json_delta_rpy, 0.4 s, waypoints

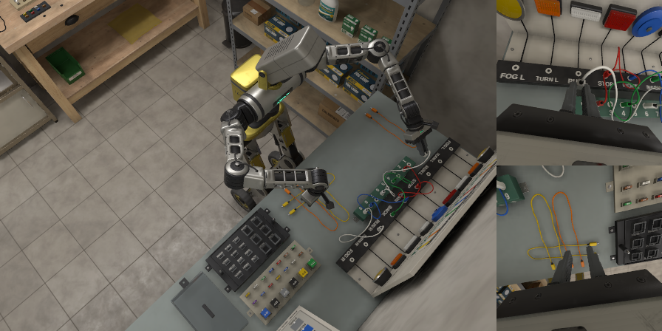R 471 -210 1028, 0 0 -100, 0 -100 0, 28. L 660 311 980, 68 -11 -73, -15 -99 1, 12. Base. Camera 726 -736 2469, -34 29 -89, 71 70 -5

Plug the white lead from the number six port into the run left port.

{"right": {"position": {"x": -0.3, "y": -0.1, "z": 0.0}}, "left": {"position": {"x": 49.7, "y": -7.7, "z": -26.1}, "rotation": {"roll": 0.0, "pitch": -1.3, "yaw": -0.2}, "grip": 0.00}, "base": {"forward": -0.1, "left": 0.0, "turn_left": 0.0}}
